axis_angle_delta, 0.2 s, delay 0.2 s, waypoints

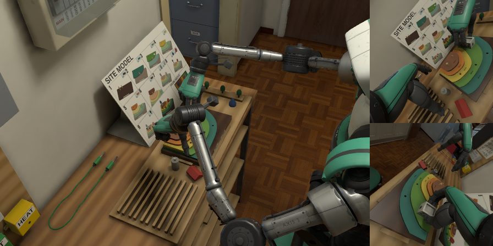R 610 -102 85, 3 0 -100, 0 100 0, 27, tips 15 25 124, 24 67 125, 7 67 125, -10 42 59, -22 40 53. L 578 122 144, -2 1 -100, -92 40 2, 96, tips 15 13 123, 24 -106 124, 6 -106 125, -10 -40 66, -22 -39 60. Base. Camera 190 780 973, 33 -63 -70, -90 -43 -4

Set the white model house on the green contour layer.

right position: 0.0 0.0 -0.8; rotation: -0.19 0.98 0.05 0.1; gripper: 1.2; thumb: 0.1 0.6 -0.1; index: 0.0 -0.3 -0.1; middle: 0.0 -0.3 -0.1; ring: 0.1 -0.1 0.1; little: 0.0 0.0 0.1
left position: 0.0 0.0 0.0; rotation: -0.29 -0.67 0.68 0.5; thumb: 0.0 0.0 0.1; index: 0.0 0.0 0.0; middle: 0.0 0.0 0.0; ring: 0.0 0.0 0.1; little: 0.0 0.0 0.0
base: 0.0 0.0 0.0
